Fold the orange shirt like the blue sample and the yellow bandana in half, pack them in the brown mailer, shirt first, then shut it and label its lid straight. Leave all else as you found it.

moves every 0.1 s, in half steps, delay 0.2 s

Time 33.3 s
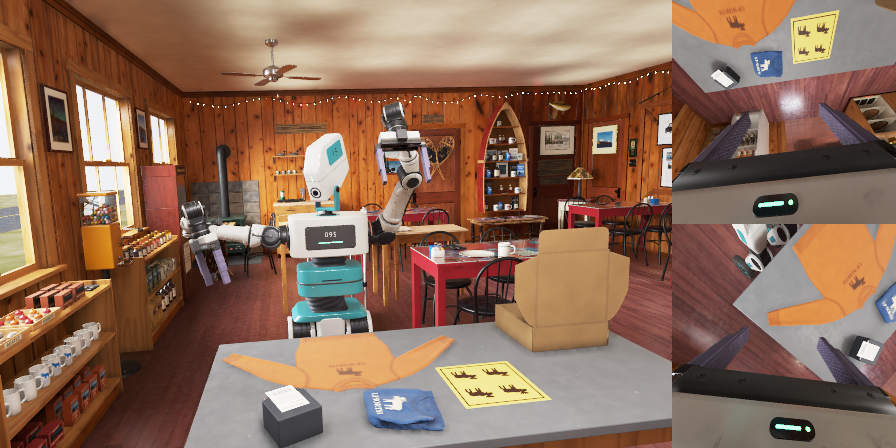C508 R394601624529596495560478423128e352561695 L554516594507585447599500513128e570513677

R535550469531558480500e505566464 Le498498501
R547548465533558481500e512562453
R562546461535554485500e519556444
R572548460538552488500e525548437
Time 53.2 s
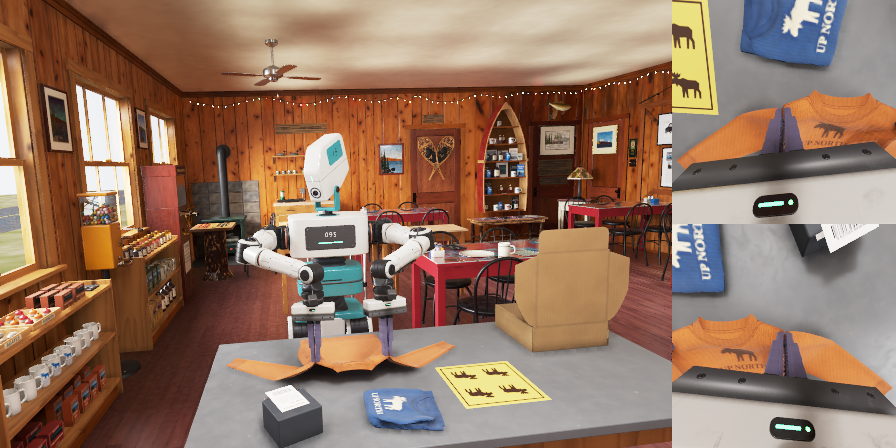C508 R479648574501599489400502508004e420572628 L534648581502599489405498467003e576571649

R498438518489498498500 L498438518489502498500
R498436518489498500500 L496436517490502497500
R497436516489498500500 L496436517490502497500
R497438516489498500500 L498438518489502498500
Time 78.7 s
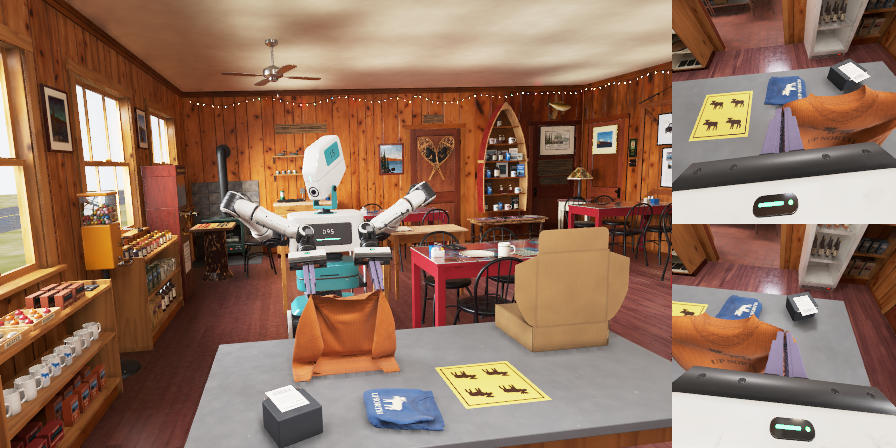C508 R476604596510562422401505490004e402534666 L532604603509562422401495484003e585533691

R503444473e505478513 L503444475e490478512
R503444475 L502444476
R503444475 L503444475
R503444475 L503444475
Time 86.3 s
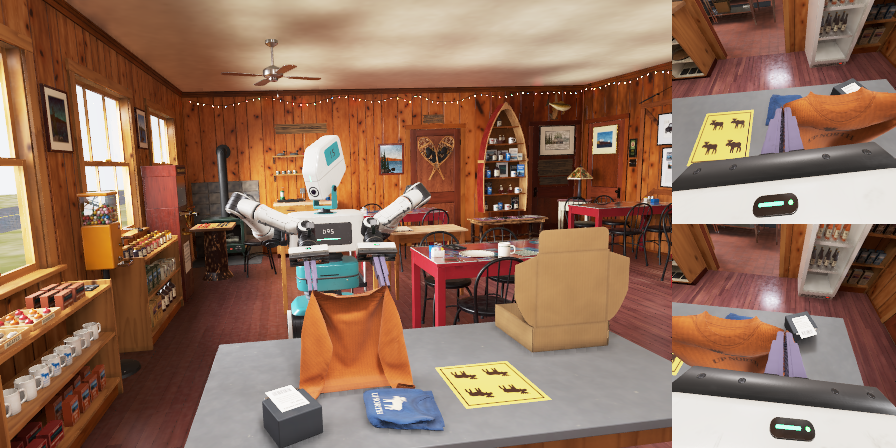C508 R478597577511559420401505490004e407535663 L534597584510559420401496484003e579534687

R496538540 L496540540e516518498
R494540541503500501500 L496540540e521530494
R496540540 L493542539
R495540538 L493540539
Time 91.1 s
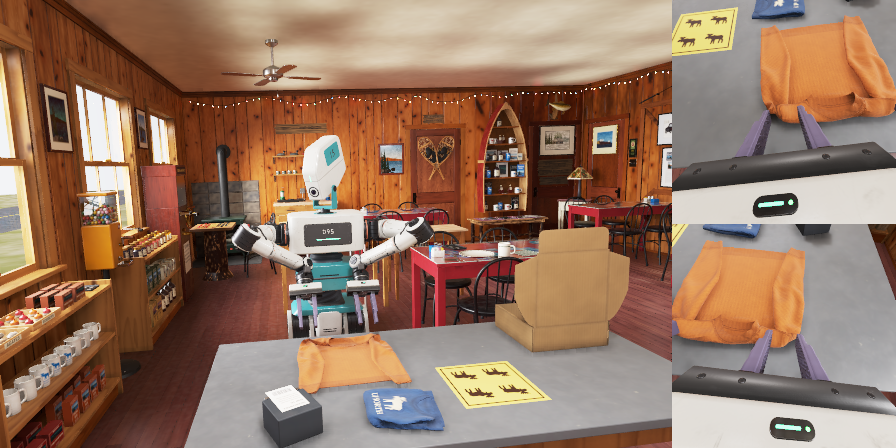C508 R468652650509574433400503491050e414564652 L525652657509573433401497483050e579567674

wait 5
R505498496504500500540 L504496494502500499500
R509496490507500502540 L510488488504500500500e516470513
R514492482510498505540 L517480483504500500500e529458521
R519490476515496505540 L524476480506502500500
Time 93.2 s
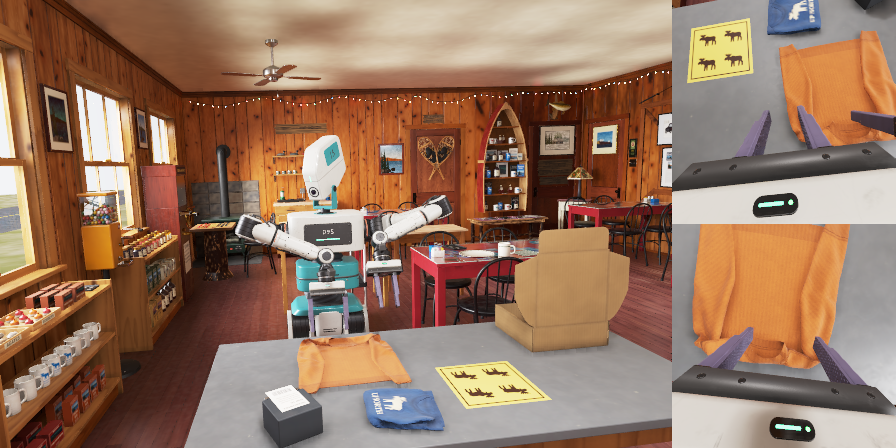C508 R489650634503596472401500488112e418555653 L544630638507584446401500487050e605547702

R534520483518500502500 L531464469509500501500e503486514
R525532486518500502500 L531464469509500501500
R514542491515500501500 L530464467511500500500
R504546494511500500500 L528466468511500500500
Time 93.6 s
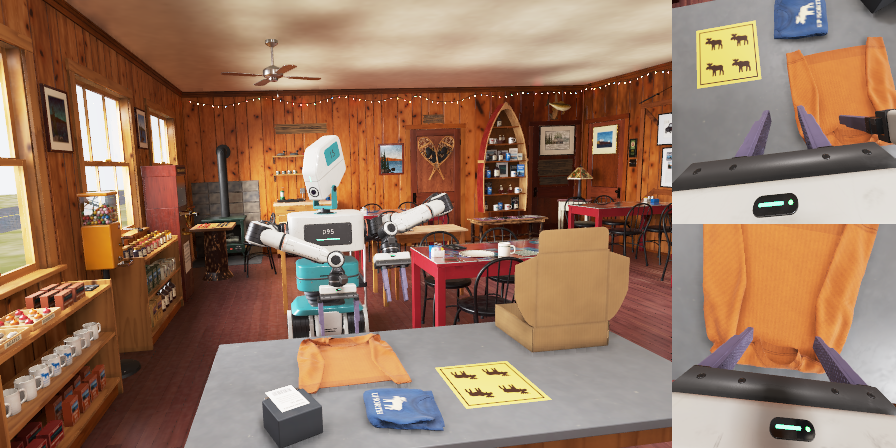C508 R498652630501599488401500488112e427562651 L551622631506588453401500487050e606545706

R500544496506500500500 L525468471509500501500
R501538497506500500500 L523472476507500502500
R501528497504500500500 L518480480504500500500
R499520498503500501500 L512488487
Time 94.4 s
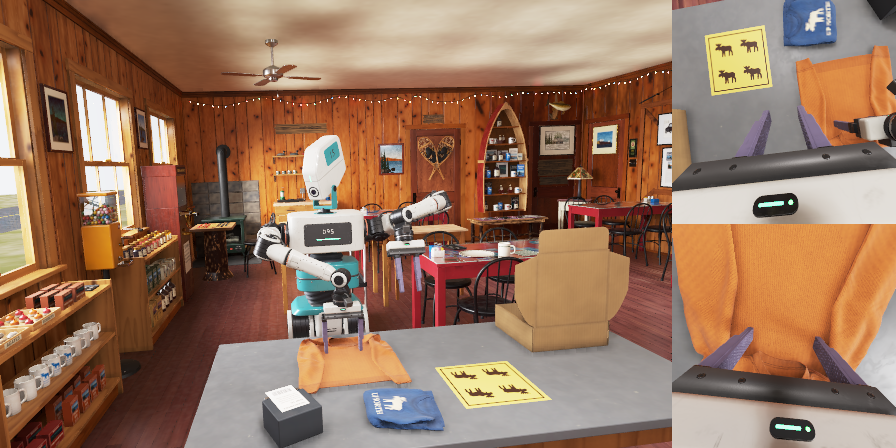C508 R500667629500600500401500488112e433574651 L560611621505593463401500487050e604543704

R498500505
R498500511
R497500520 L500498500
R495500527
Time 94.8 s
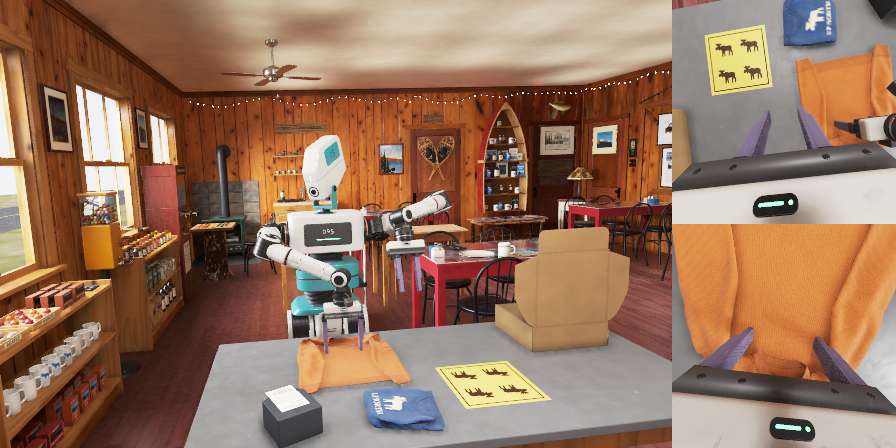C508 R500667629500600500401500488112e433573651 L560612621505593463401500487050e604543704

R495500532
R495500536
R495498538e494484500
R495498538
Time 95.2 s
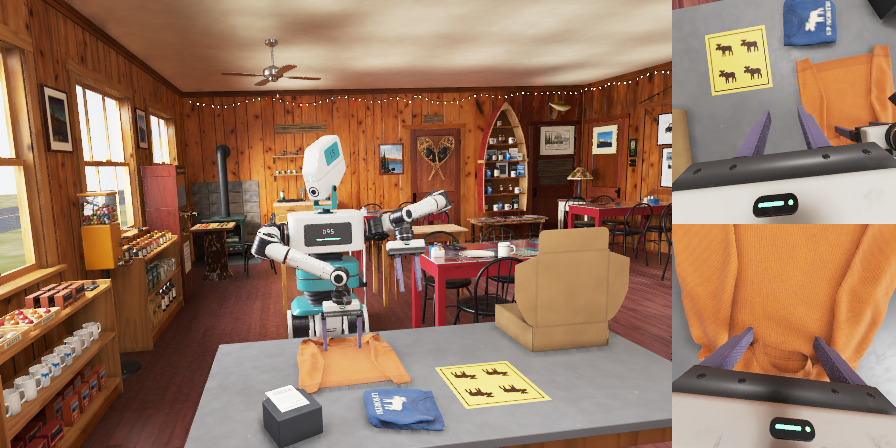C508 R499667635500600500401500488112e431572651 L560611621505593463401500487050e604543704

R493498539
R493498539500498500500
R495498538
R495498538
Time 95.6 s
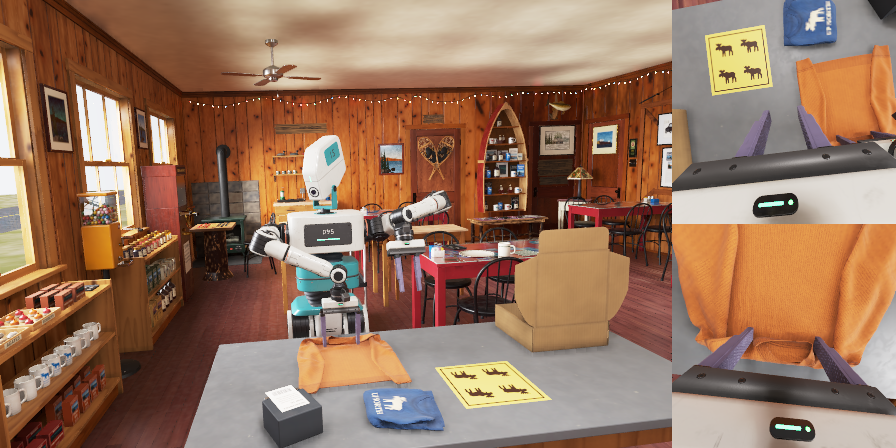C508 R498666643500600500401500488112e429569651 L560611621505593463401500487050e604543704

R493496539
R493496539
R495496538
R496496540
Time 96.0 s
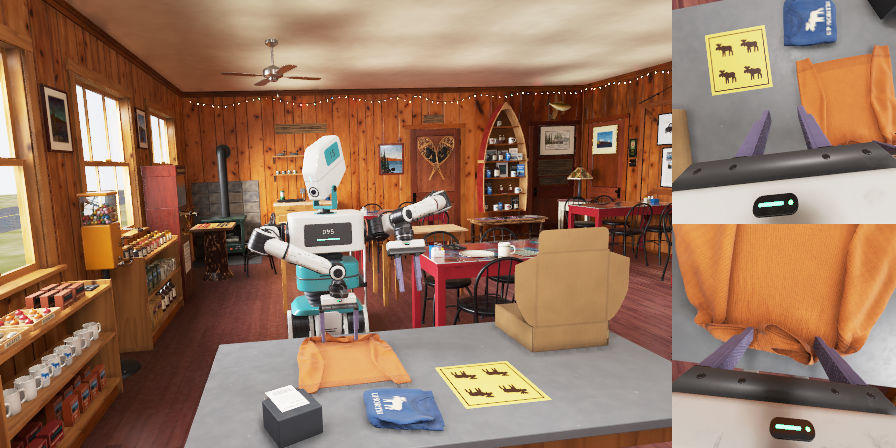C508 R497666652500600500401500487112e428568651 L560611621505593463401500487050e604543704

R496496540
R495498538
R495500538
R495500538
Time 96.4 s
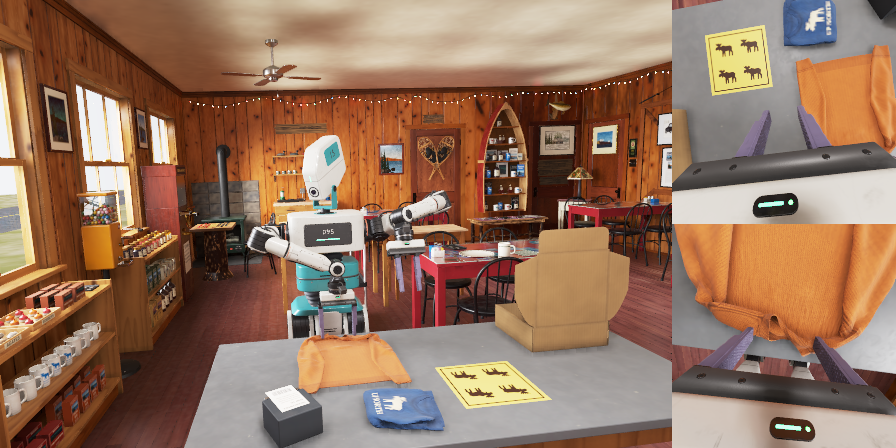C508 R496665661500600499401500487112e428566651 L560611621505593463401500487050e604543704

R495500538
R495500538
R496500536
R496500529
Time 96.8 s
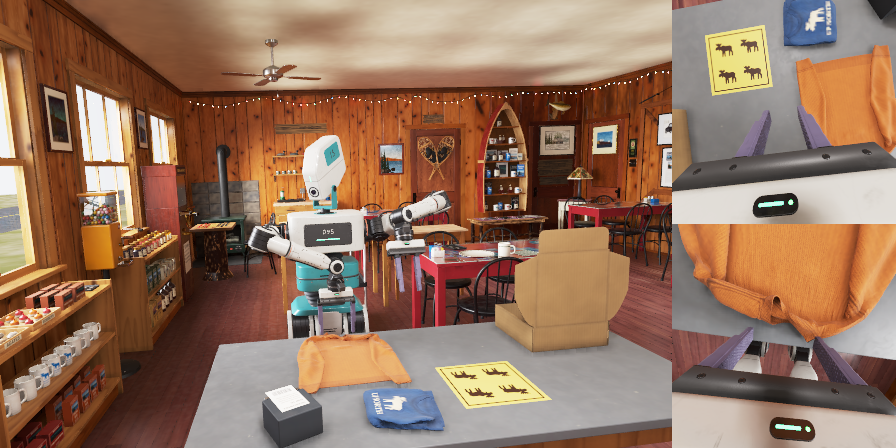C508 R495665669500600499401500487112e429566651 L560611621505593463401500487050e604543704

R498500522
R497500516e504494500
Re504494500
R499500503
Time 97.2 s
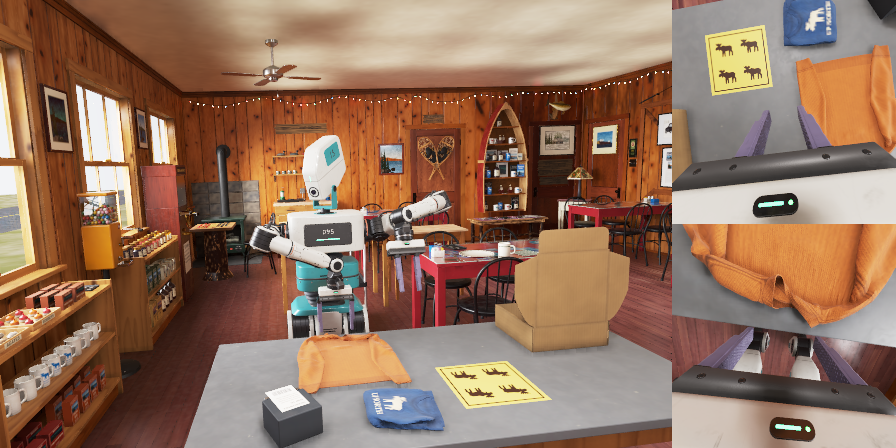C508 R494665676500600499401500487112e430566651 L560611621505593463401500487050e604543704

hold
hold
R506492498500500500460
R511482494500500500460
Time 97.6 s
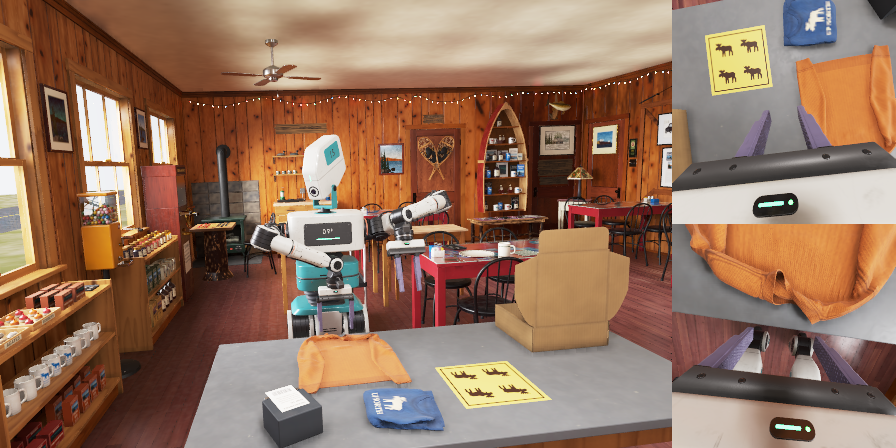C508 R494665677500600500401500487112e431565651 L560611621505593463401500487050e604542704

R516472492502500499460
R522466490
R525462482500502500460
R531464473500500500460
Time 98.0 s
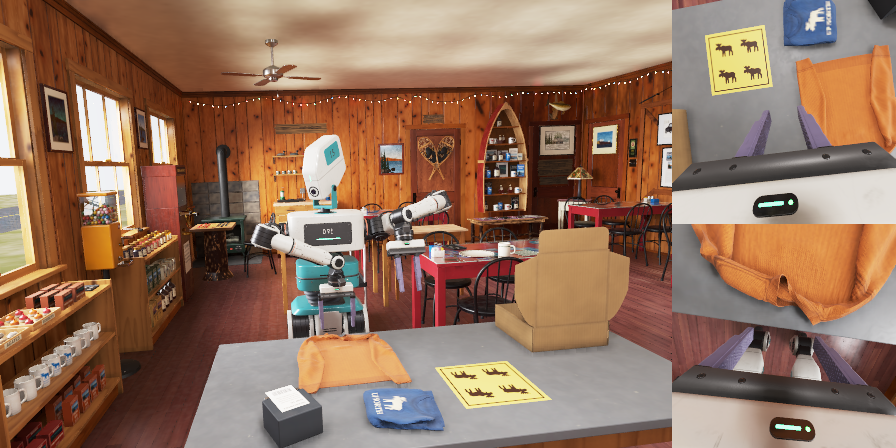C508 R496661676500600500401500487103e431563651 L560611621505593463401500487050e604542704

R530476461500500500468
R526490450
R526498445
R526500445
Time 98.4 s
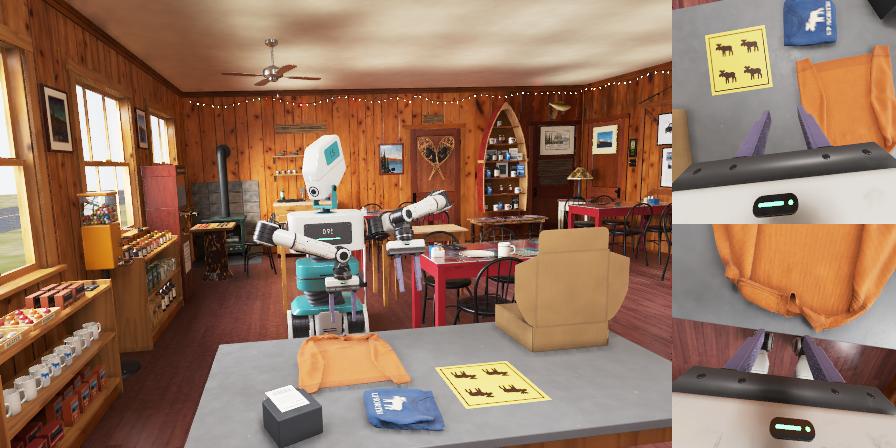C508 R502654670500600500401500487063e433561652 L560611621505593463401500487050e604542704

R524500446
R524502446
R524504444
R522508447
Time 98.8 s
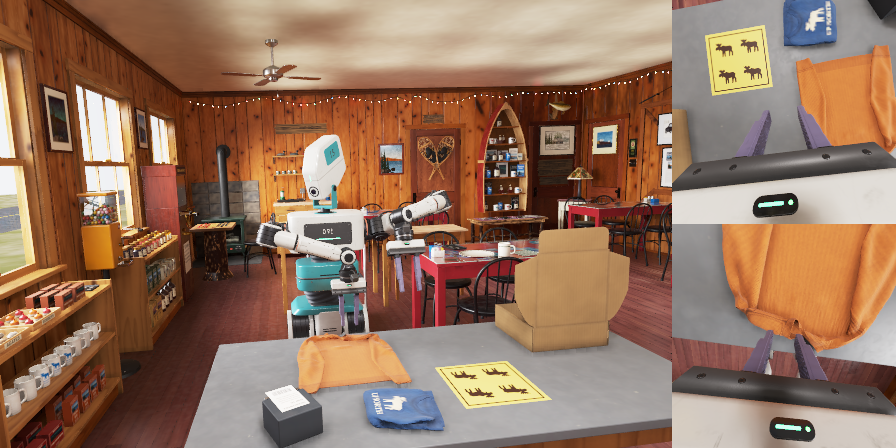C508 R507654658500600501401500487040e436563652 L560611621505593463401500487050e604542704

R519524459
R512540470
R507546480
R502544489
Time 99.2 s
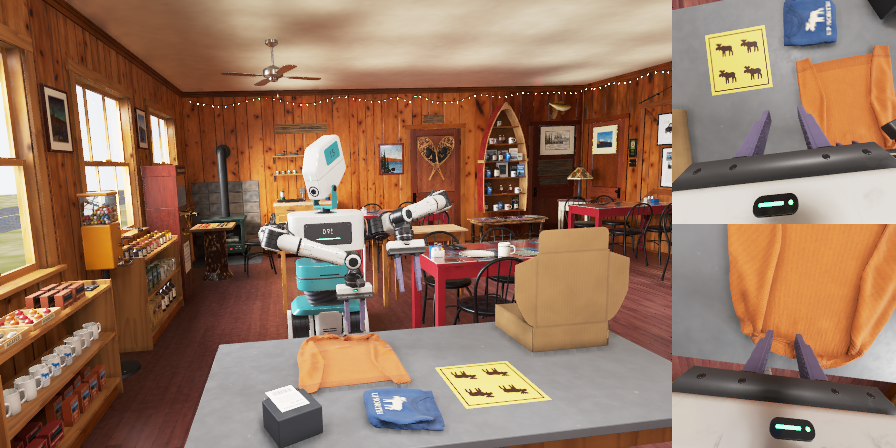C508 R512656647500600501401500487040e440567652 L560611621505593463401500487050e604542704

R500536496
R501524497
R501512497
hold
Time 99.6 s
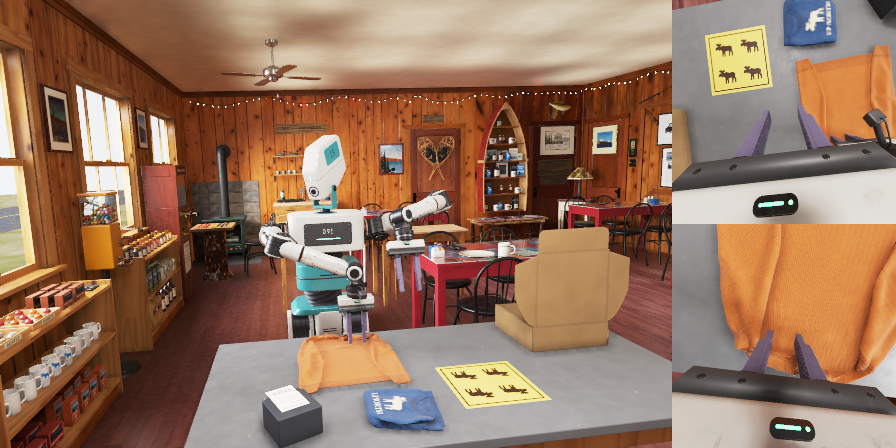C508 R513666644500600501401500487040e443573652 L560611621505593463401500487050e604542704

hold
R500500506
R498500511
R498498518
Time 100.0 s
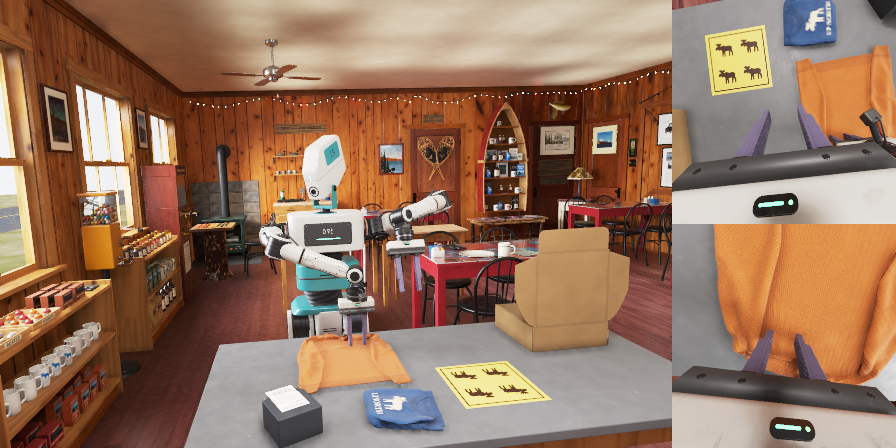C508 R513667643500600500401500487040e443574652 L560611621505593463401500487050e604542704

R498498522
R498500529
R496500534
R496500536
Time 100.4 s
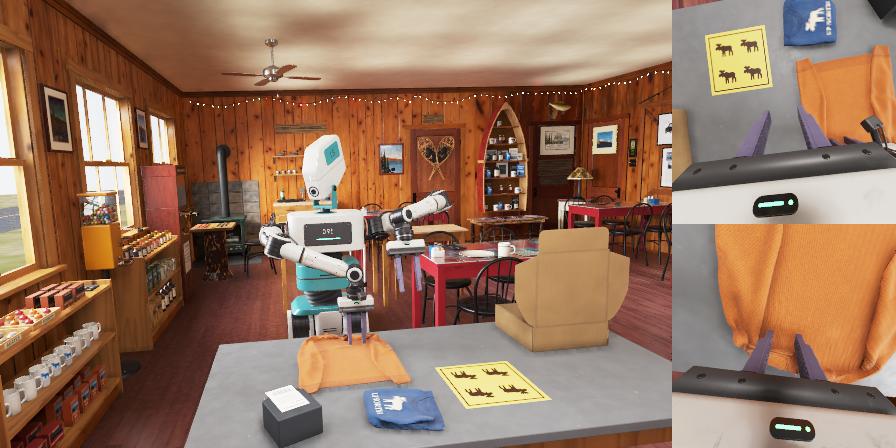C508 R513667647500600500401500487040e442573652 L560611621505593463401500487050e604542704

R496500534
R496500534
R496500534e503488501
R498500535
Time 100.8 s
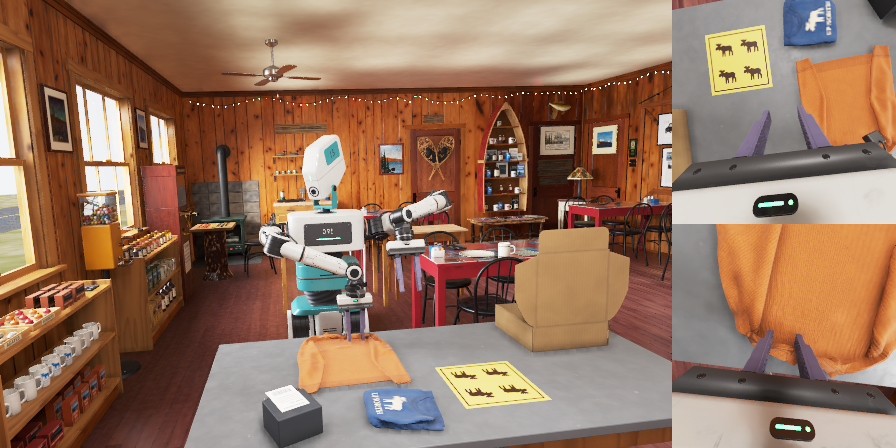C508 R512667655500600500401500487040e442572652 L560611621505593463401500487050e604542704

R498500535
R498500535
R498500533
R498500533
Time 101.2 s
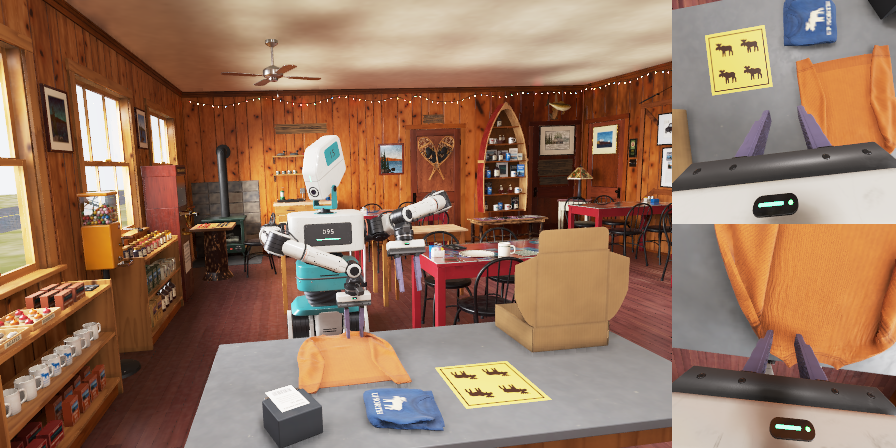C508 R511667662500600500401500487040e443570652 L560611621505593463401500487050e604543704

R496500536
R496498536
R498498533
R499500530
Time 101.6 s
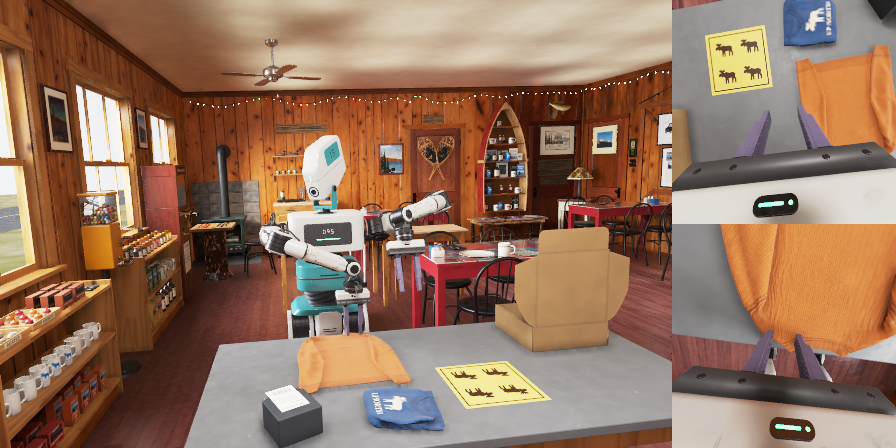C508 R511667670500600500401500487040e444569653 L560611621505593463401500487050e604543704

R497500527
R499500520
R499500513
hold
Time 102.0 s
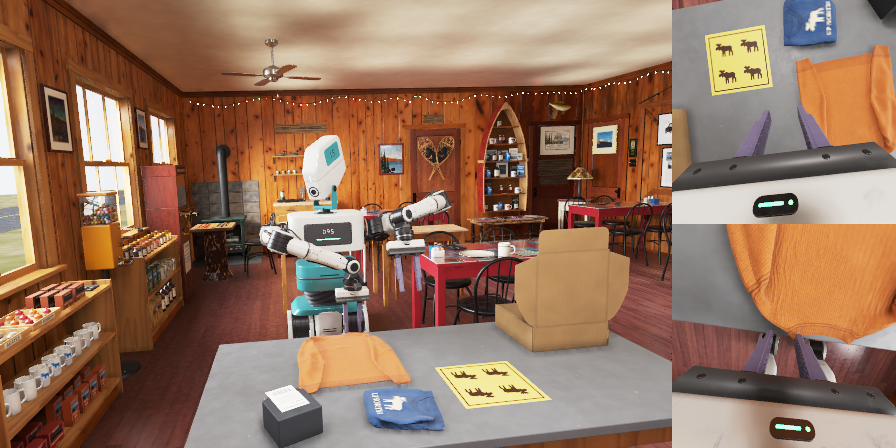C508 R510667677500600500401500487040e445569653 L560611621505593463401500487050e604543704

R501500502
hold
hold
R503486501500500500508 L493510494503500501497
R507468502 L487520488507500502497
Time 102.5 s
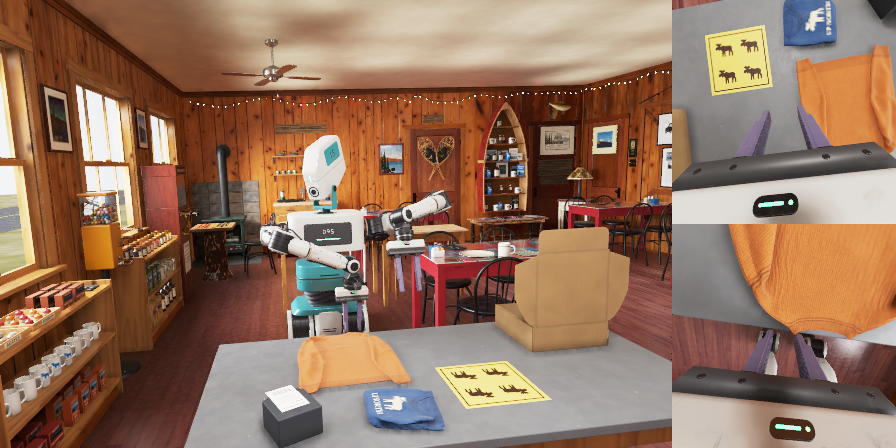C508 R510667678500600500401500487040e446569653 L560611621505593463401500487050e604543704

R514450497 L480530480513500501500
R519438495498500501500 L474536476516500503500
R525436486 L471540475516500503500
R530438478498500501500 L471540475516500503500
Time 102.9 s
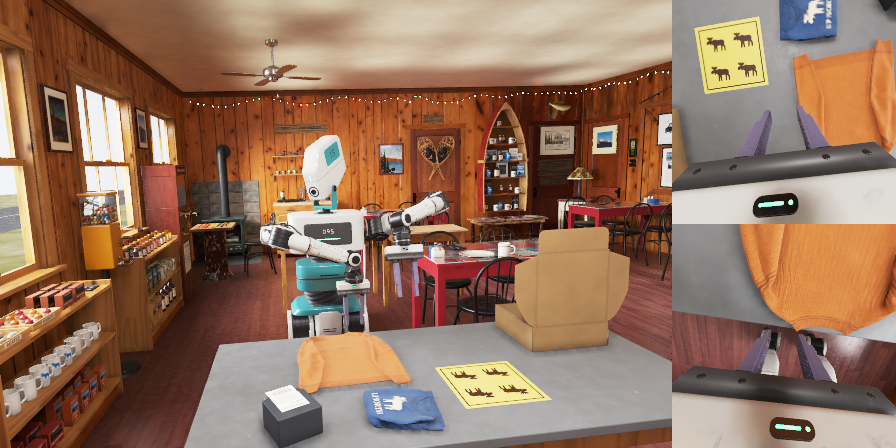C508 R513658678500600500401500487048e446566654 L557616618504595470401500487047e600543699

R532442471496500501500 L470540473516500503500
R534446466496500500500 L470540473516500503500
R535448463 L473540474516500503500
R533450464496500500500 L473538474513500501500
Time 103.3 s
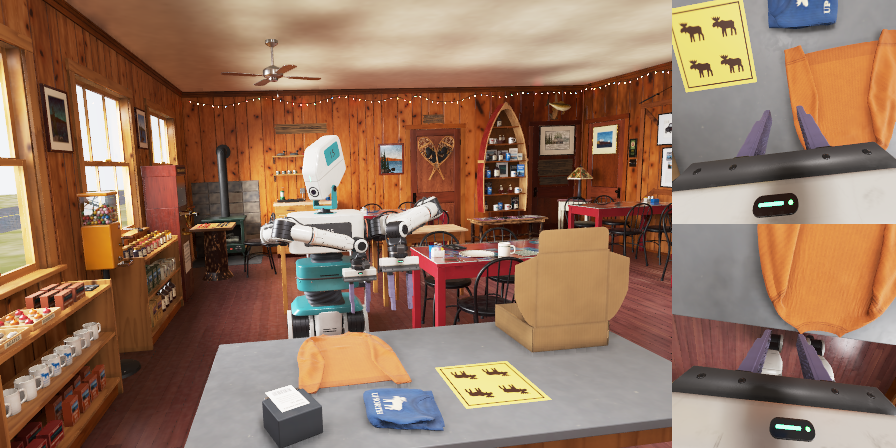C508 R519645673500600497401499487048e449559655 L550625612502599483401500487047e591547687

R527460470 L477530479511500502500
R520470480 L484522487509500501500
R511486489 L493512492
R503496497497500499500
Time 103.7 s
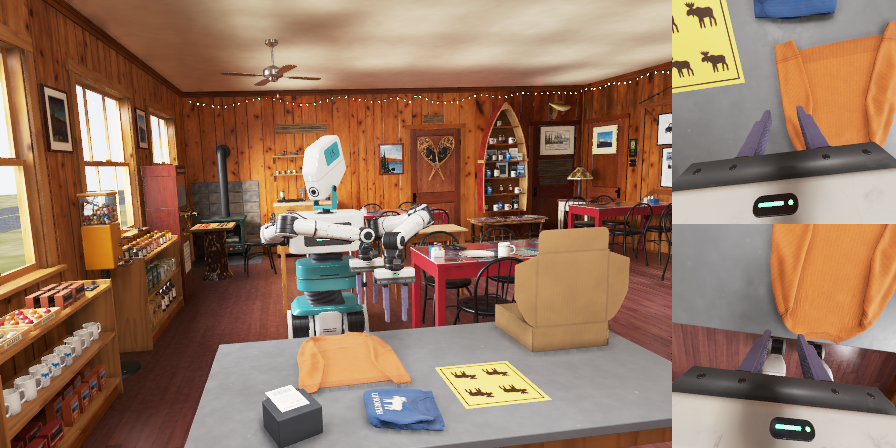C508 R526635666500600495401499488048e452555658 L545633607501600494401500487047e580554678

R500500500
hold
hold
B509500500
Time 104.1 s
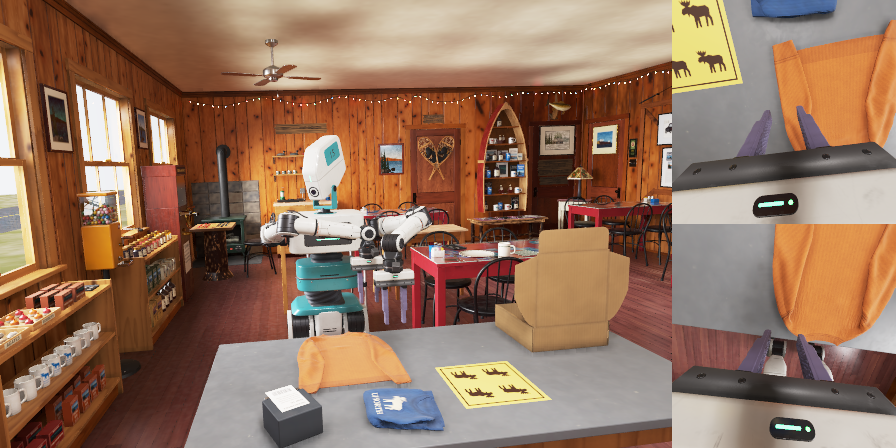C508 R527634665500600494401500487048e453554658 L544634607501600495401500487047e578555676

B524500500
B538500500
B543500499
B537500499
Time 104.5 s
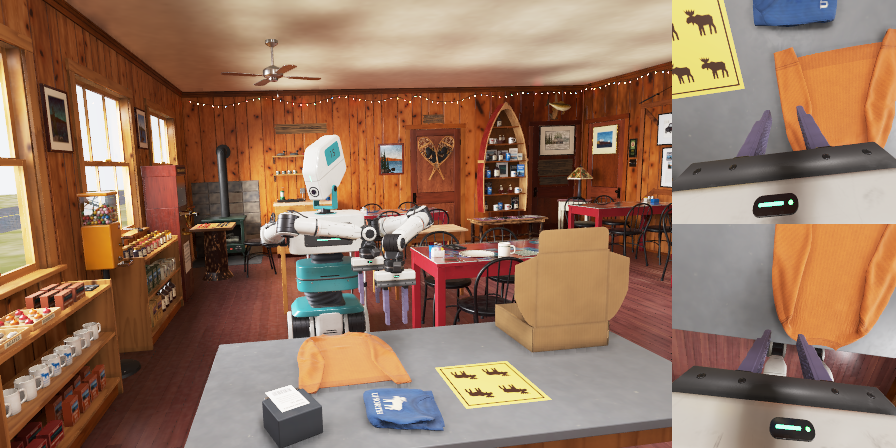C508 R527634659500600494401500487048e454554654 L545633600501600494401500487047e579555672

B522500500
hold
hold
hold
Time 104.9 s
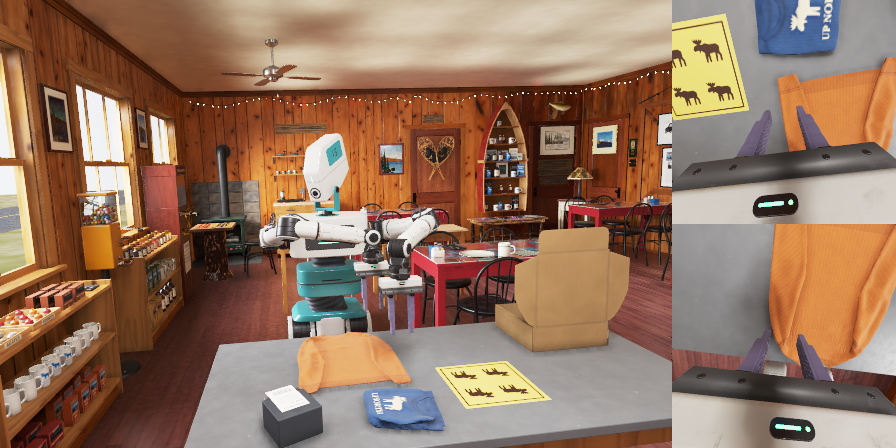C508 R529634644500600495401500488048e455554638 L547634586501600495401500487047e581555656

hold
hold
hold
hold
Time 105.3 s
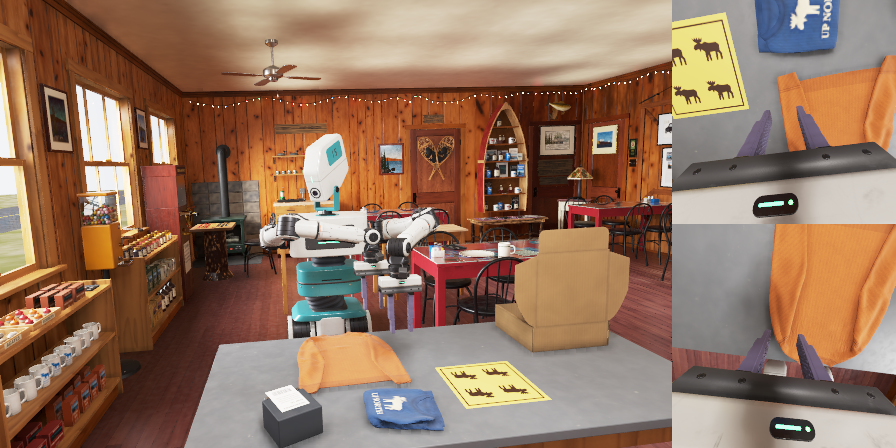C508 R529634645500600494401500488048e455554639 L547634587501600495401500487047e581555657

R504512499500500500494 L500514500501500502500
R507528495502500499500 L497528499501500504500
R511544494504500500500 L497544497502500506500
R514554492 L497554497503500507500
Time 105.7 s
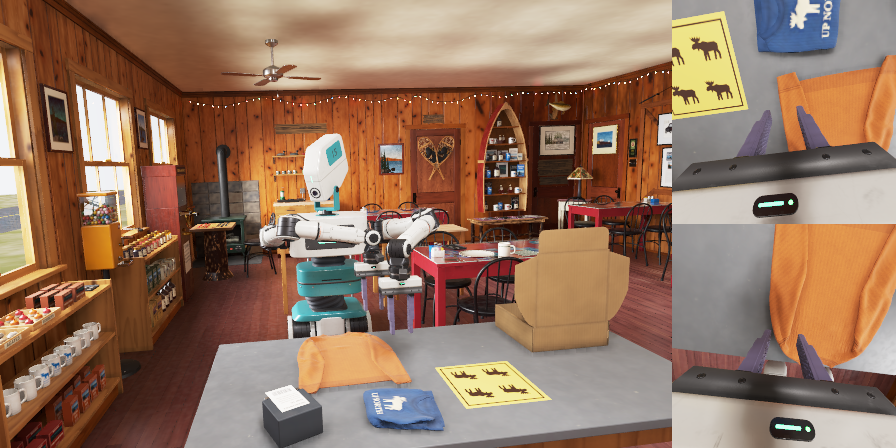C508 R530636645500600494401500488048e456555639 L547636587500600495401499487047e581556657

R517558494502500499500 L497560497503500507500
R517558494504500499500 L497558497503500507500
R514558492504500500500 L495558498502502506500
R512558493 L496560500500502506500
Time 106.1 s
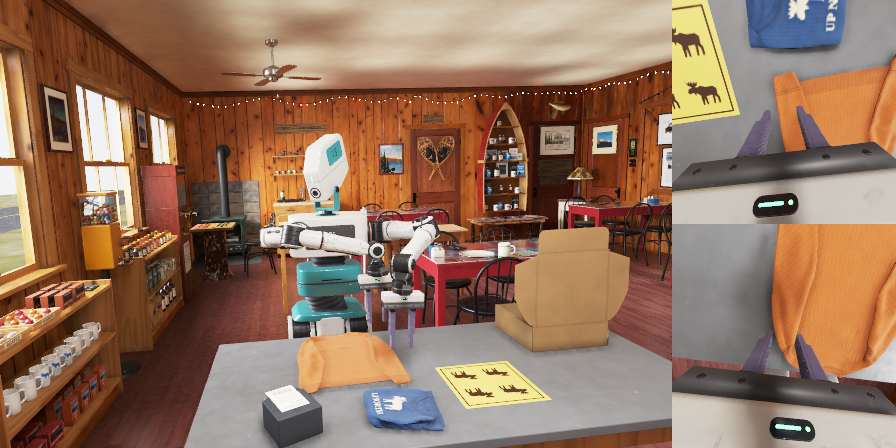C508 R533648644500600497401500488042e459562639 L546648587495600497401494487047e581563655

R509558495502500499500 L497560499500500506500
R507556497 L499556498
R506548498 L499546498501500502500
R502534499 L500532500
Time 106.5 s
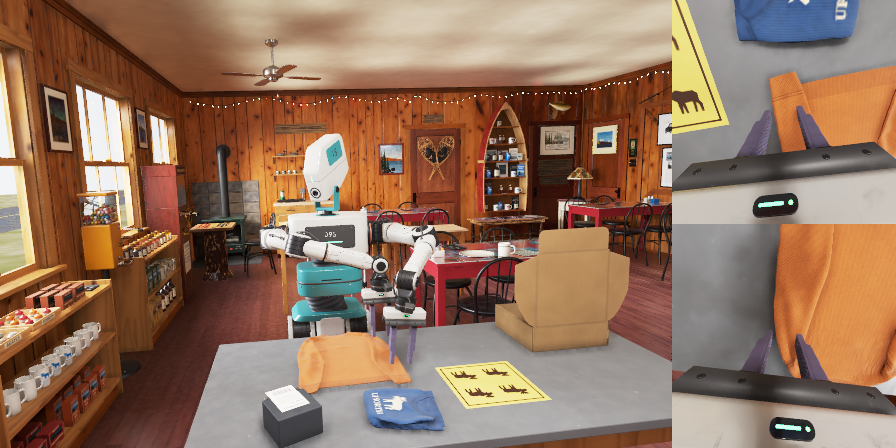C508 R535661642500600500401500488042e463571639 L545661586490599499401490487047e580571654

R500516500 L500516500
R500504500
L500500500
hold
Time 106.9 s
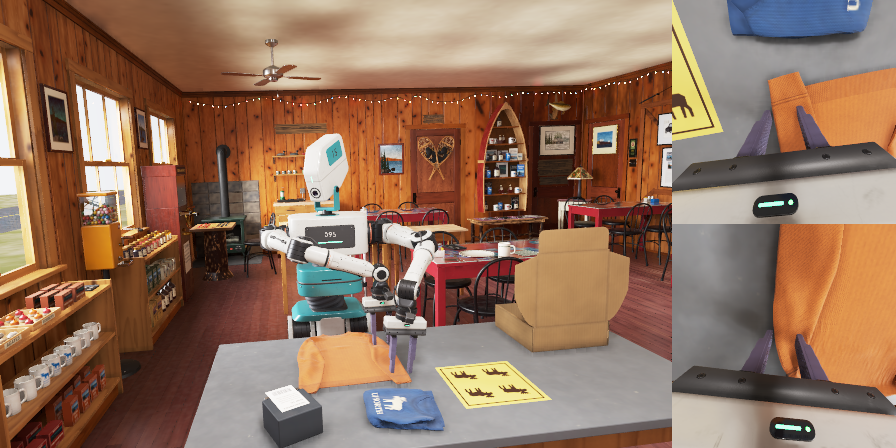C508 R536667642500600500401500488042e464575640 L545667586489599499401489487047e579576653

hold
R500502500 L500502500
R500504500 L500504500
L500506500
R500504500 L500506500
L500506500
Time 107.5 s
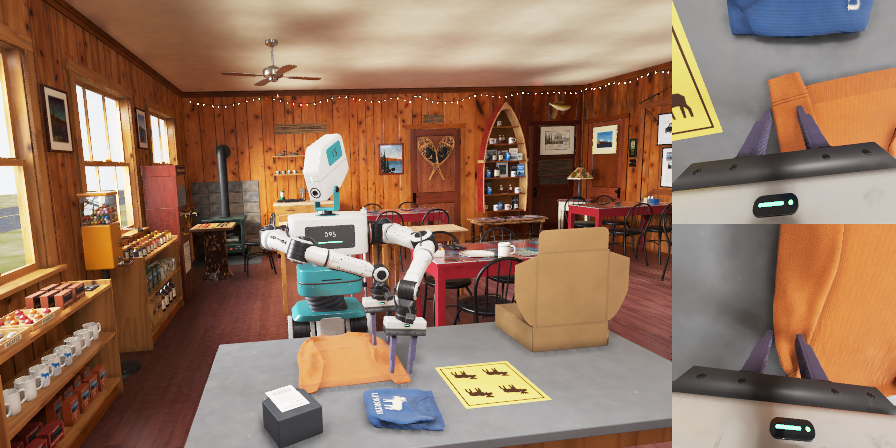C508 R536667642500600500401500488042e464576640 L545667586489599499401489487047e579576653

hold
R500504500 L500506500
hold
hold
R500506500
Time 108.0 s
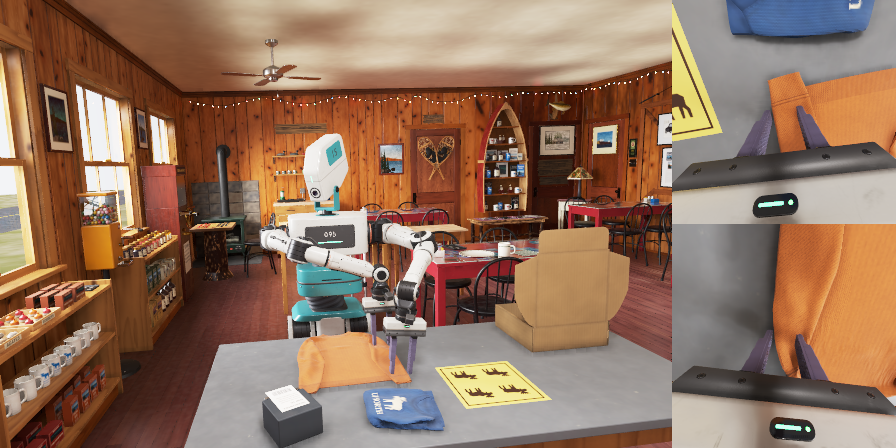C508 R536667642500600500401500488042e465576640 L545668586490599499401490487047e578576653

L498508501
R500504500
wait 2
R500504500502500499492 L500506500501500502492
hold
L498506501500500500492
R500506500500500500492
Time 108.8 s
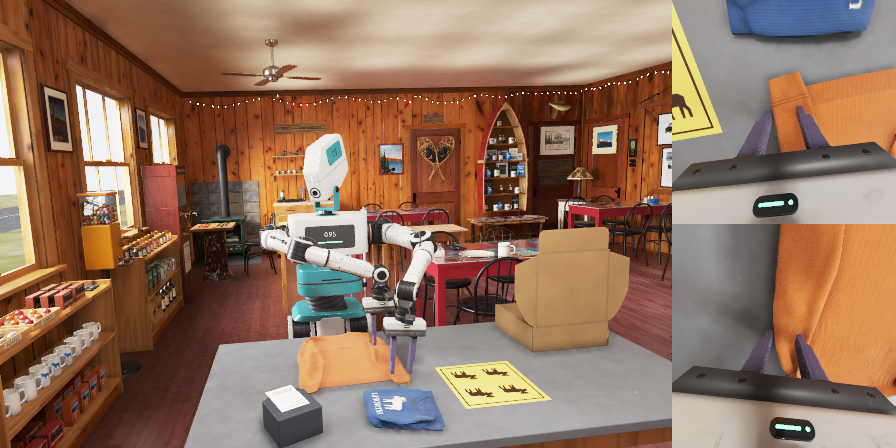C508 R536667642500600500401500488042e465576640 L545668586490600499401490487047e578577653

L497506499501500502492
R500504500500500500492
L500506500500500500492
R502504499501500497492
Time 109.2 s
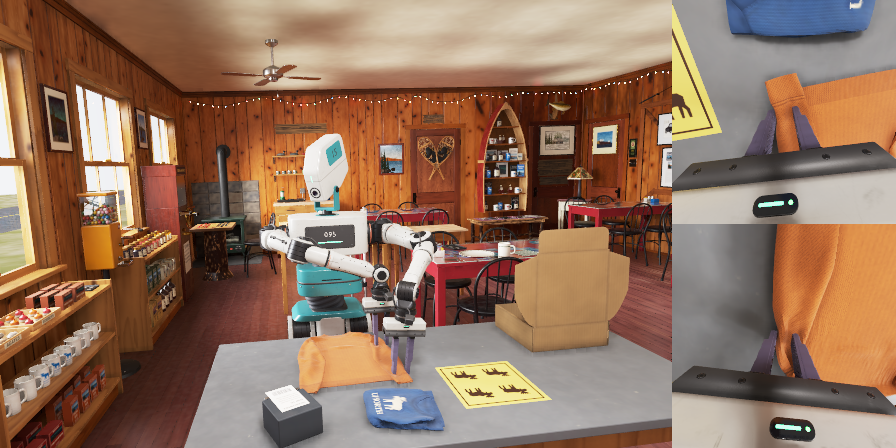C508 R535667642499600500401499488020e465576640 L545668586490600499401490487032e578577653

L502506499500500500492
R502506499500500500495
L503508501500500500493
R502504499500498500497
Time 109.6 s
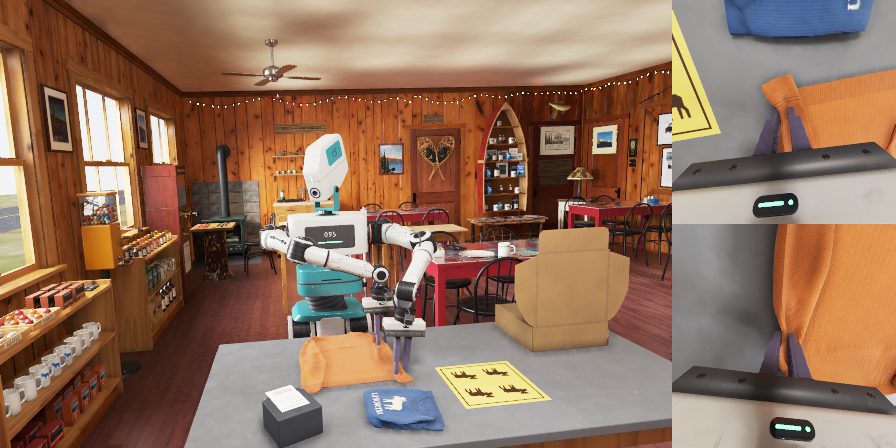C508 R535667642500600500401500488006e464576640 L544668586490599499401490487017e578577653

L505508502502500499495
hold
R502506499 L503510501502500499497
R500506500501502497497
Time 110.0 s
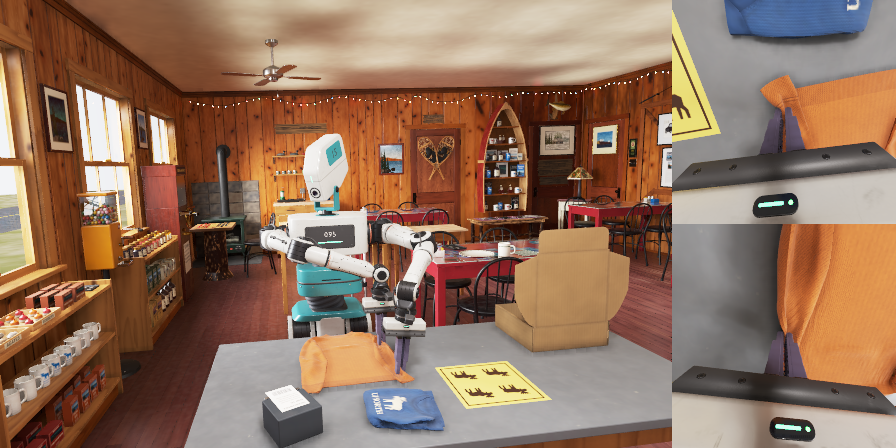C508 R535667642499600500401499487004e465576640 L544668586489599498401489487006e578577653

L503508501
R497506499500500500500 L500508500
R496506500 L496510501499500498500
R493506498 L494508500
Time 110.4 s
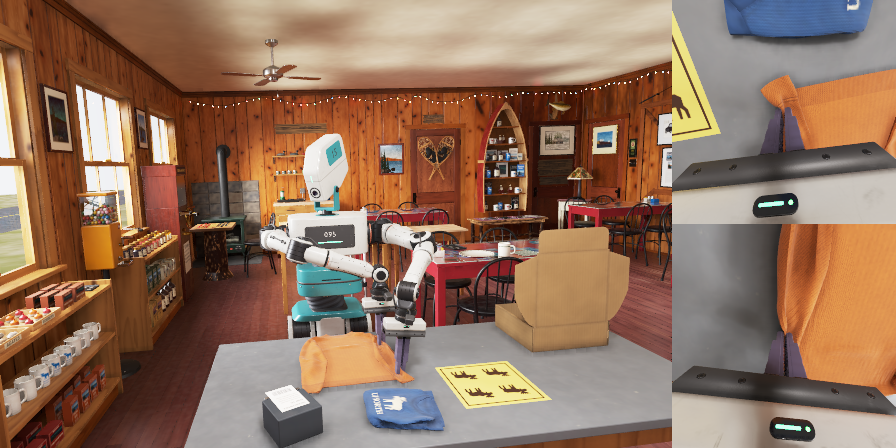C508 R535667642500600500401500488004e464576640 L544668586489599499401489487005e578577653

R491506499 L492508501
R491506499 L491508499
R491506499 L491508499
R490506497 L491508499
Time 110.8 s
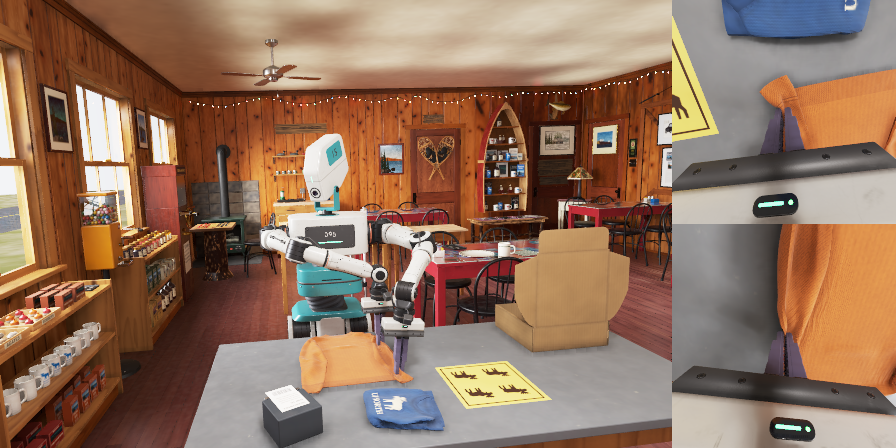C508 R534667642500600499401500487003e463576639 L543668586490599498401490487005e577577653

R490506497 L492508501
R490506497 L492508501
R491506499 L492508501
hold
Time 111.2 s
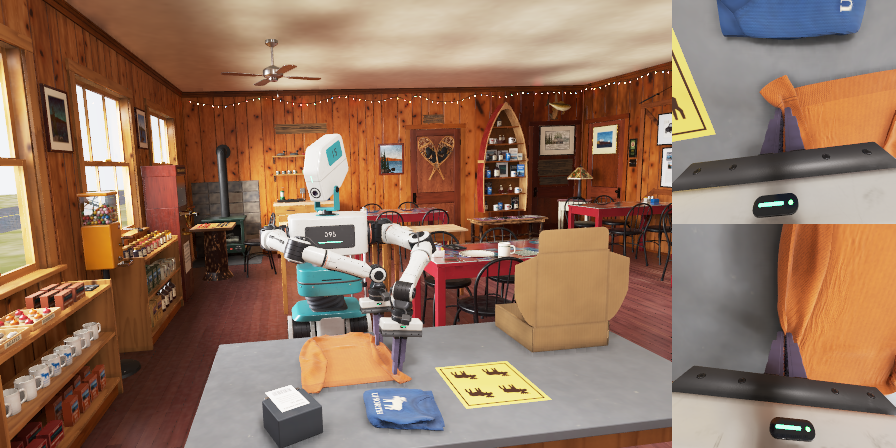C508 R533667642500600499401500487003e462575639 L542668586490599498401490487005e576577652

hold
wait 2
R496500500502500499500 L496500501500500496500
R494492500502500495500 L494490500500500489500
R489482500503500490500 L491480499500500483500
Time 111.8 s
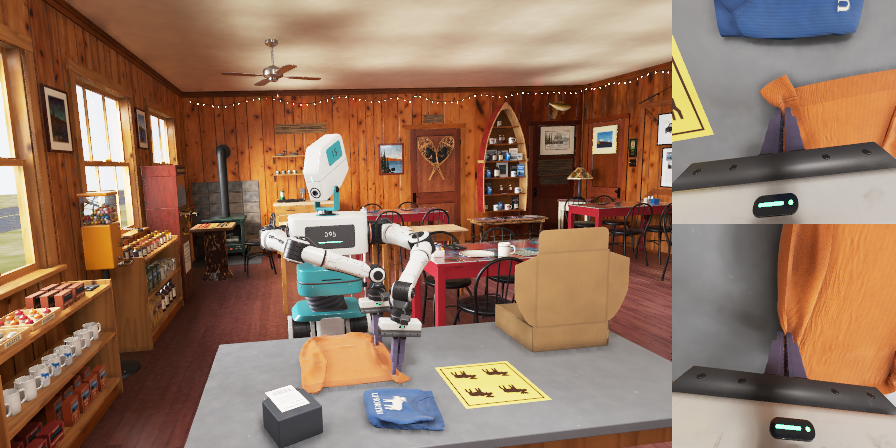C508 R533667642500600499401500487003e461575639 L541668586490599498401490487005e576577652

R487474501504500488500 L489470498499500479500
R487472499503500486500 L487470499498500477500
R484476497503500484500 L482474498500500478500
R480480497503500484500 L480478497500500478500
